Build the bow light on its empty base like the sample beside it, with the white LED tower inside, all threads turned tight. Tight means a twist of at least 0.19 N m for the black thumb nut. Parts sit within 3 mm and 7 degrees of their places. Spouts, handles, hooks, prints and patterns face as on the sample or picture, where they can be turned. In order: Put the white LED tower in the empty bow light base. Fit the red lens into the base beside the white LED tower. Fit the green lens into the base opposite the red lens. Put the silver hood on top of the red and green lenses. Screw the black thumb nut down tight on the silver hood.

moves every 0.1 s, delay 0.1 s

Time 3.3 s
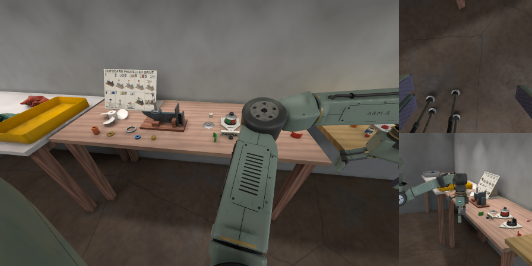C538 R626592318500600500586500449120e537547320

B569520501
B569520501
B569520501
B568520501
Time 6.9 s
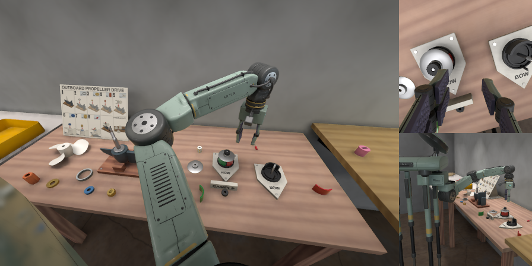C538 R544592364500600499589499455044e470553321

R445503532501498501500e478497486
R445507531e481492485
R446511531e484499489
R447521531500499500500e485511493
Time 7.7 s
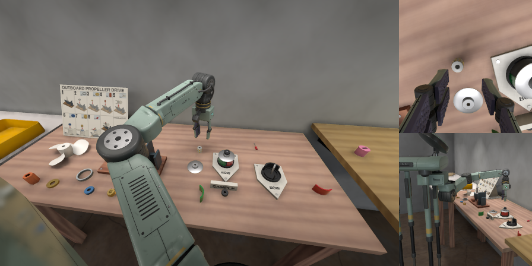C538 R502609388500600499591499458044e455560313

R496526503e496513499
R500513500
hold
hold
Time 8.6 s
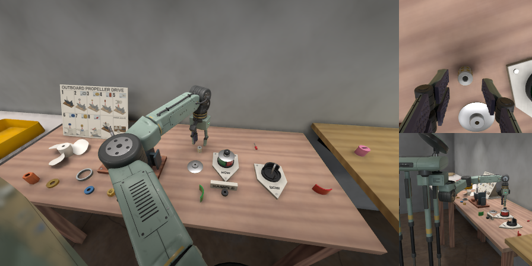C538 R500620389500600500591500458044e453566313

R500523500
R499517500e498506499
R500510500
R500504500
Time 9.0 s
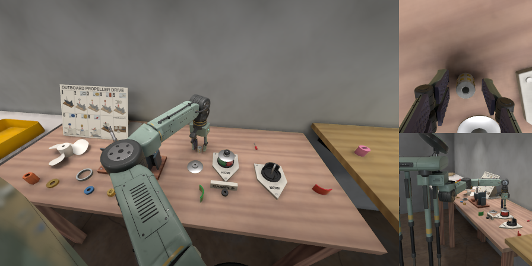C538 R500629389500600500591500458044e452571313

hold
hold
hold
R500499500500500500477
hold
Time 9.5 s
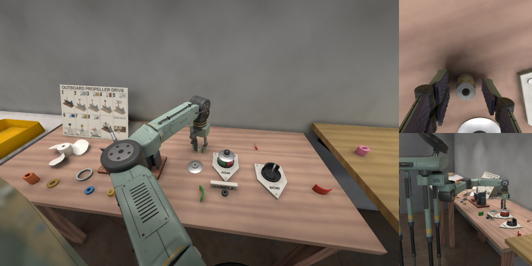C538 R500630389500600500591500458044e452572313

hold
hold
hold
R500500500500500500495
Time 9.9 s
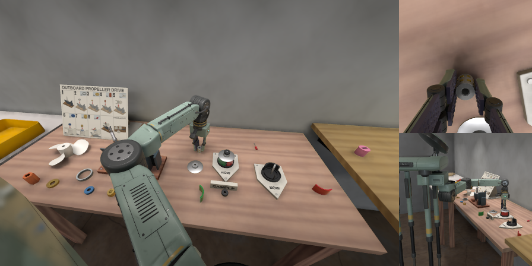C538 R500630389500600500591500458023e452572313

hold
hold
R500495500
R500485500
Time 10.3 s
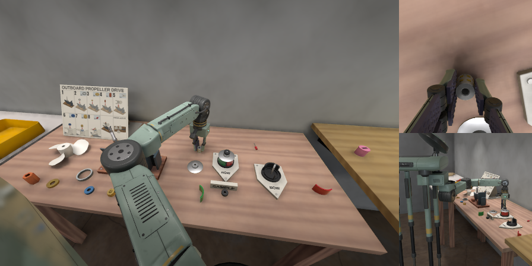C538 R500630389500600500591500458023e452572313

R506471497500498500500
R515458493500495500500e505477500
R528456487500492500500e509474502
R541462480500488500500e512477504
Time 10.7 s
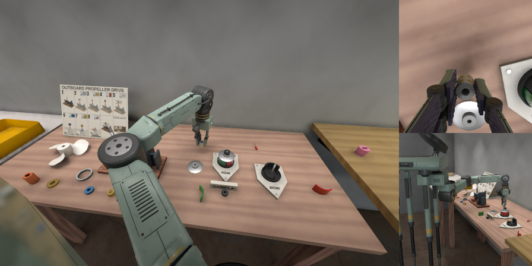C538 R504616387500600500593500463024e453566313

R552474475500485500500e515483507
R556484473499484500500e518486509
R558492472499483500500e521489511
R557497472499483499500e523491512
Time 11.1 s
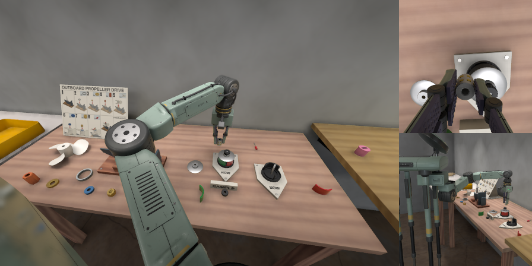C538 R526606377499600500599501484023e459557316

R558499471500482499500e526492513
R559500472500482500500e530493514
R559501472500482500500e533493514
R559501471500482499500e536492513
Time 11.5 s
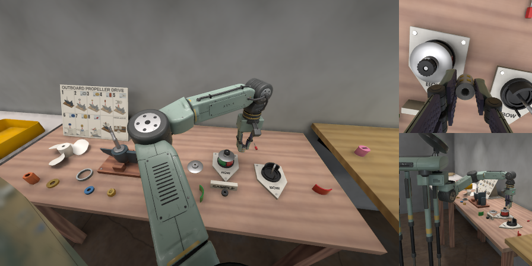C538 R551605365499600500600501509023e470554321

R555500473500483499500e537492511
R553499474500484499500e538494510
R544501479500487499500e533495507
R528505486500492499500e521498504
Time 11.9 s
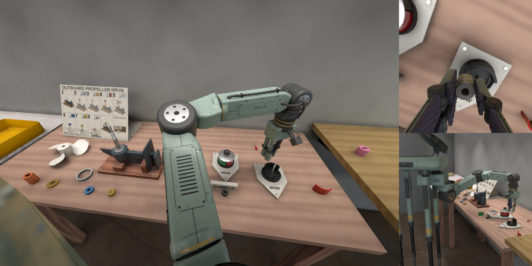C538 R575605353500600500594500533023e487550326

R513505494499495499500
R505502498
R501500500500500500500
R500500500
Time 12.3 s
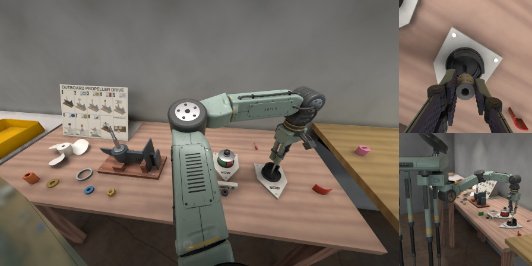C538 R580607351500600500592500539023e493550327

hold
R499503500
R499507500
R499512500
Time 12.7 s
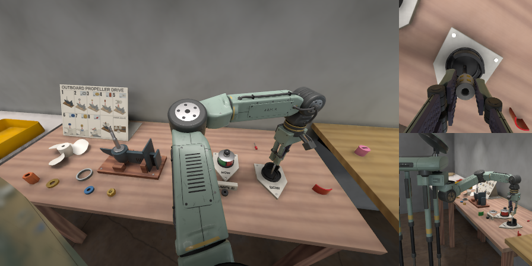C538 R580607351500600500592500538023e493550327

R500516500
R500521500
R500525500
R500525500e500510503
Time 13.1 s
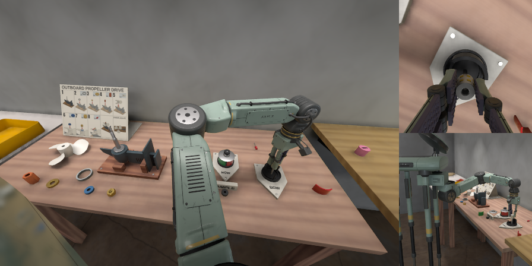C538 R580615351500600500592500538023e492553329

R500524500e499508502
R500518500e500507502
R500512500e499505501
R500505500
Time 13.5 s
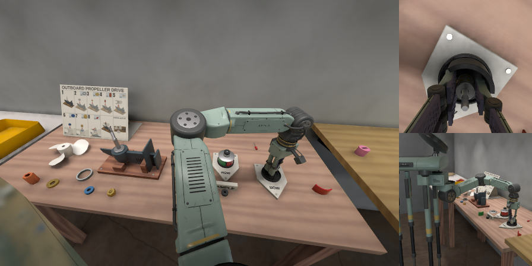C538 R580624351500600500592500539023e492558330

hold
hold
R500501500500500500510
R500501500500500500506
hold
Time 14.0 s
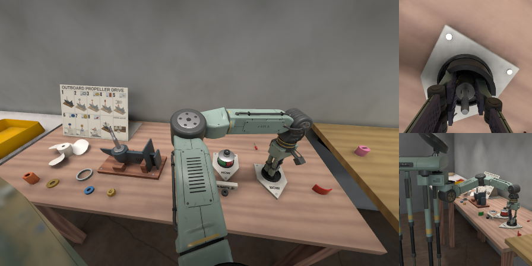C538 R580625351500600500592500538023e492558330

hold
R500495500
R500486500
R501473500500499500500
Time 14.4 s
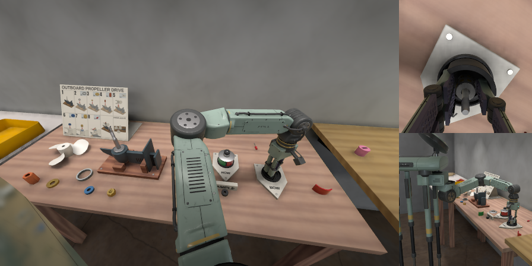C538 R580625350500600500592500538029e492558330

R503459499
R515460493500494500500e514478496
R534474483500485500500e531479498
R549488475500478500500e544486500
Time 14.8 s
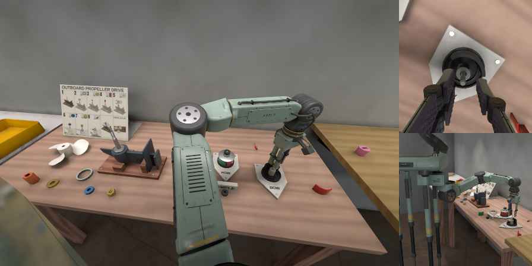C538 R582610350500600500591500542029e494552328

R554497473500476500500e549500503
R553501474500476500500e550510503
R554503473500476500500e551508499
R549510475500477500500e547504495
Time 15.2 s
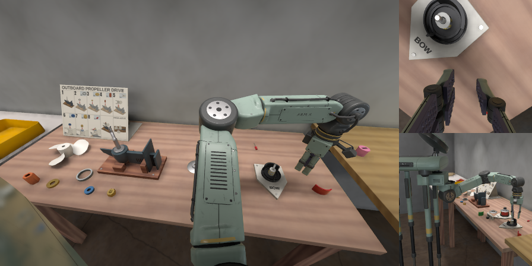C538 R604607339500600500572500570029e514550329

R542519479500481500500
R529524486500487499500
R514523494500493499500
R503516498
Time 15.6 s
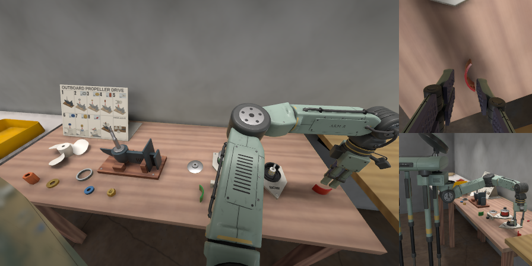C538 R622614330499600500550501587029e532553327

hold
R500501500
hold
hold
R500509500
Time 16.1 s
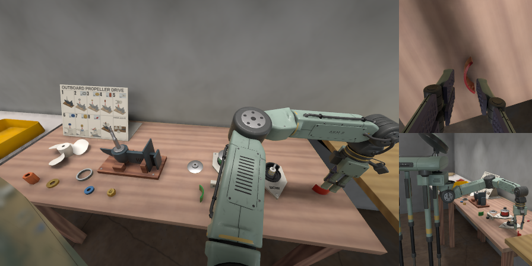C538 R623618329500600500548500588029e532555328

R500517500
R500522500500499500500e500507502
R500521500
R500515500
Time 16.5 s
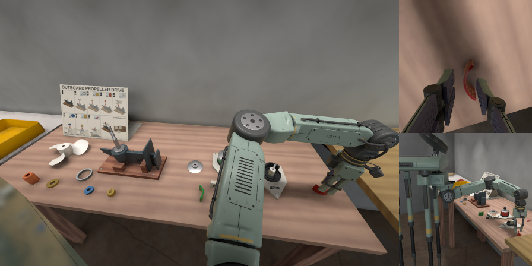C538 R623624329500600500548501588029e533558328

R500509500
hold
hold
hold
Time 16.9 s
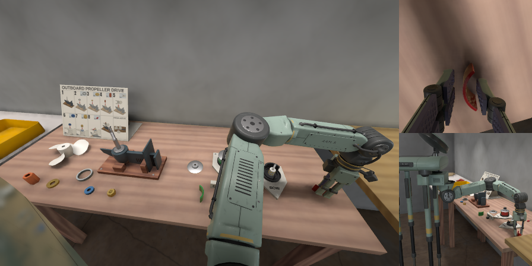C538 R623629329500600500547500588029e533560329

R500500500500500500471
hold
hold
hold
hold
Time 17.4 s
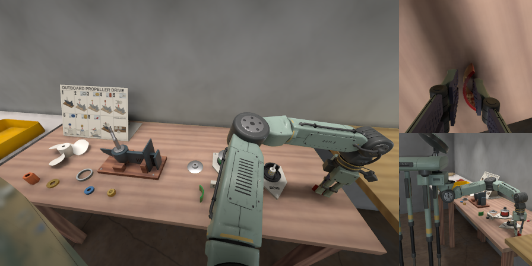C538 R623629329500600500547500588015e533560329

hold
hold
hold
hold
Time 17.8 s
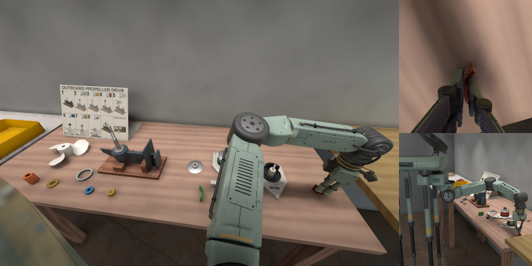C538 R623629329500600500547500588005e533560329

hold
R499494500500502500500
R499484501500505500500
R496478502500515500500
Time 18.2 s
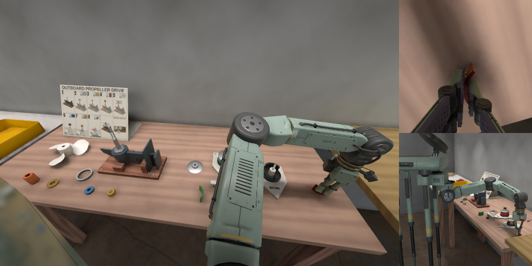C538 R623628329500600500548500588004e532560329

R493478503500528500500e491492500
R490482504500538500500e490494501
R489486505500542500500e489498502
R489490505500543500500e489502503
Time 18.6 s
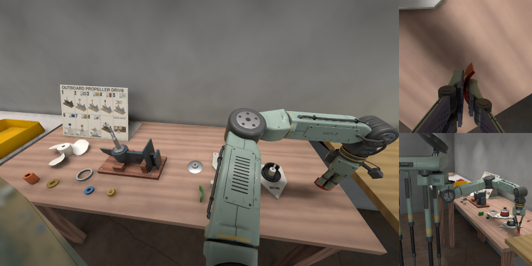C538 R620619331500600500577500564004e529557329

R489492505500544500500e490503503
R489494504500544501500e490502502
R489495504500543500500e490505503
R489496505500544500500e490505503
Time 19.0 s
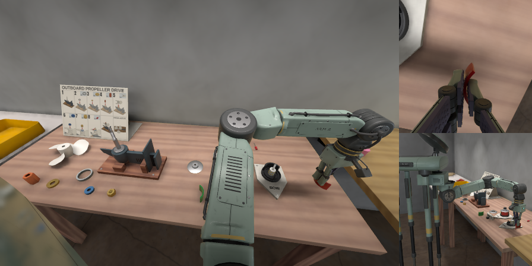C538 R615615333500600500600500505004e525558330

R489497505500544500500e490506503
R489498504500545500500e490504502
R488498505500545501500
R488498505500544501500
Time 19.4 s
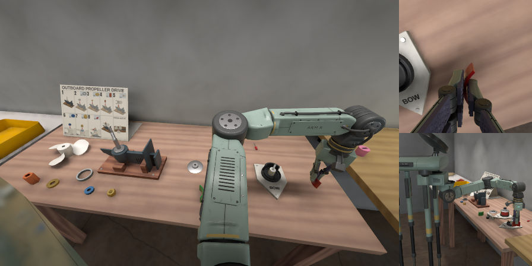C538 R610614334500600500583500444004e520560331

R489499504500543500500e490505502
R489500505500544500500e489505502
R489499505500544500500e490506502
R489499505500544500500e491507502
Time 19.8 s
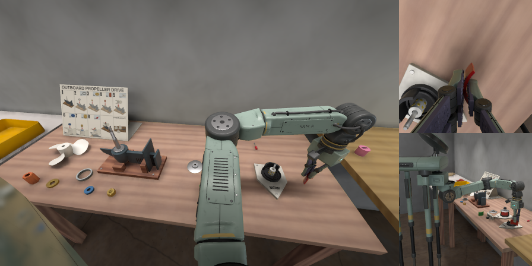C538 R605613336500600500532500405004e516562332

R489500505500544500500e488504501
R489500504500544500500e490505501
R488500505500545500500e489505501
R489500505500545500500e490506501
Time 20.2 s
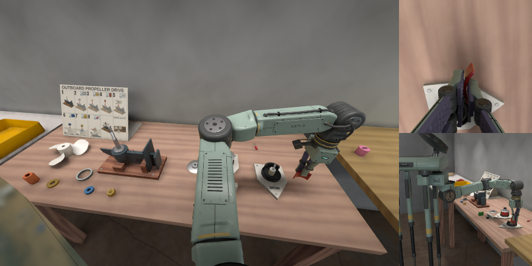C538 R601613338500600500469500405004e511564333

R489500505500545500500e490506501
R489500504500545500500e491507501
R488500504500545500500e489504500
R488500505500544500500
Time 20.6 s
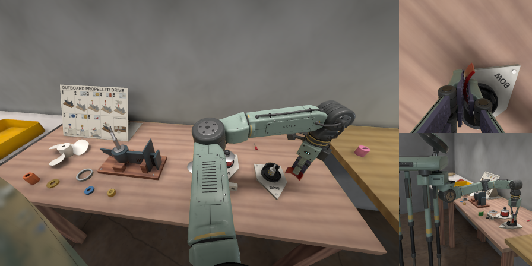C538 R596613340500600500417500444004e507568333

R489500505500545500500
R489500505500544500500e490504500
R489500505501544501500e490496499
R489500504501543500500e489489498
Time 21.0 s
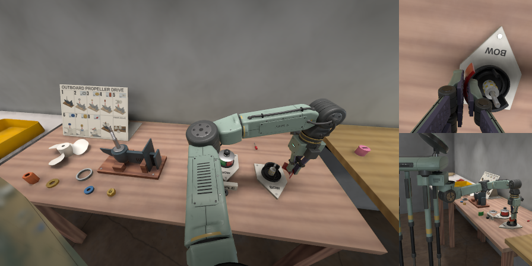C538 R591613342500600500400500505004e503569333

R490500504500541500500e489493498
R491500504499534500500e492499499
R494501502500524500500e496504500
R497501501500514500500e497502500
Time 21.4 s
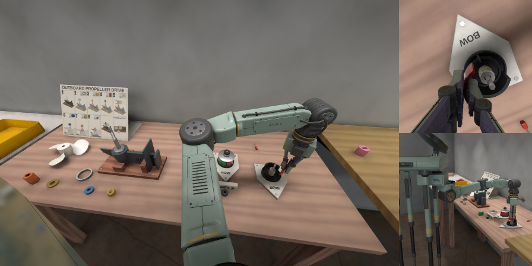C538 R587613344500600500420500560004e498567332

hold
hold
R500500500
hold
R500503500500501500500
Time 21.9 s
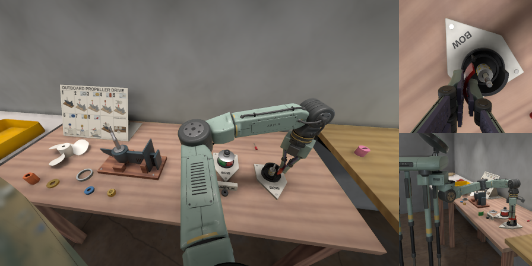C538 R586614344500600500428500569004e498568332

R500507500
R500511500500501500500
R500514500
R500516500
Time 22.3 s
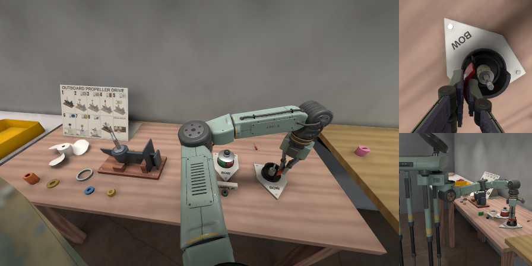C538 R586616345500600500429500570004e497570333

R500517500
R500516500
R500511500
R500505500
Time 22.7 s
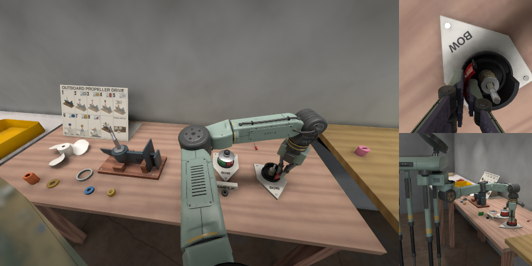C538 R586623345500600500429500570004e497574333

hold
hold
R500500500500500500510
R500500500500500500504
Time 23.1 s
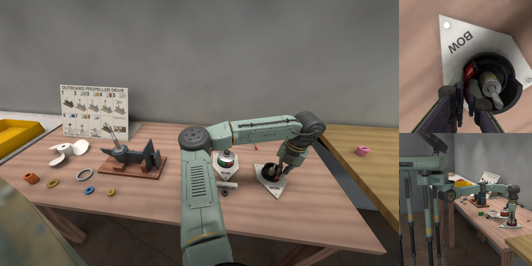C538 R586624344500600500429500570004e497574333

hold
hold
R500495500e500493500
R500485500
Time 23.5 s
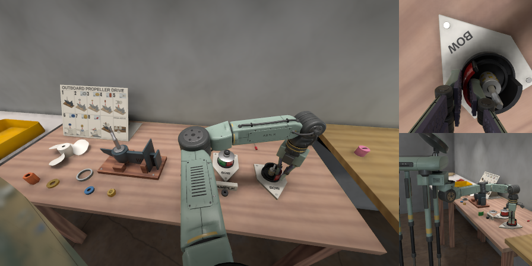C538 R586624344500600500429500570010e497575333

R496471499500499500500
R489459497500497500500
R473462495500492500500e475469491
R453480491500487500500e453469484
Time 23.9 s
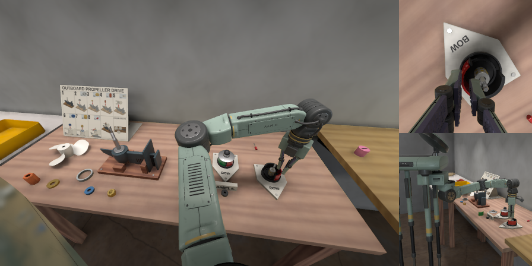C538 R582611344501600500426500568010e495569332

R440495488500483500500e441485480
R435499486499481500500e436497476
R435501486499481500500e439502472
R436501487499482501500e442503468
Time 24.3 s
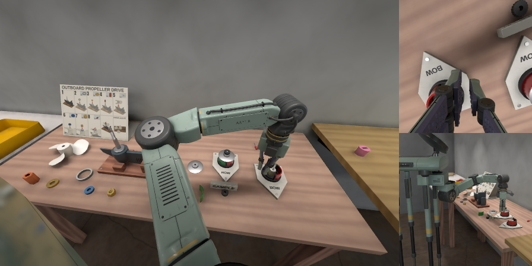C538 R558607338501600501412501548010e473560324

R434501486499481501500e443504462
R437500486499481501500e447503458
R435501486499481501500e448506452
R435502486499482500500e452505446
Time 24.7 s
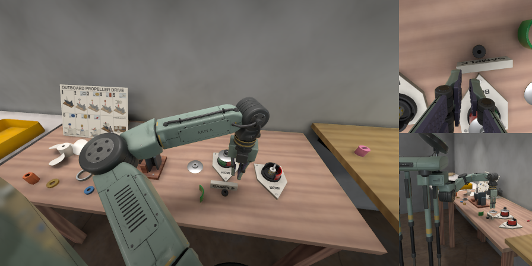C538 R531607333500600501403500522010e448562308

R439508487499483500500e458496441
R446518489499484501500e466496444
R462524492500489501500e479504461
R479525496500494501500
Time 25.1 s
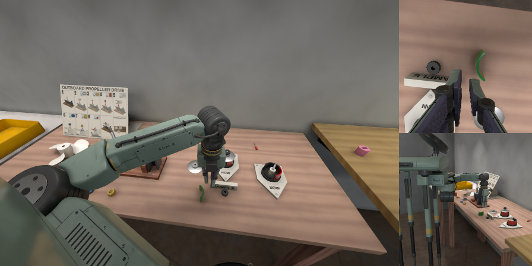C538 R507613327500600500400500499010e430562285

R494517499
R499508500
R500502500
hold
